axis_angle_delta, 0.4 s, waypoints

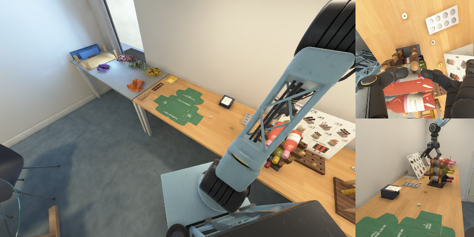R 356 -562 276, -1 0 -100, 27 -96 -1, 27, tips 0 -27 158, 30 123 158, 0 24 160, -30 124 158. Base. Camera 14 185 923, 61 -14 -78, -23 -97 0

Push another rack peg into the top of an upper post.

position: 0.0 0.0 -0.2; gripper: 1.6; thumb: 0.0 0.6 0.0; index: 0.0 0.2 -0.2; middle: 0.0 -0.7 0.0; ring: 0.0 0.1 -0.1
base: 0.0 0.0 0.0
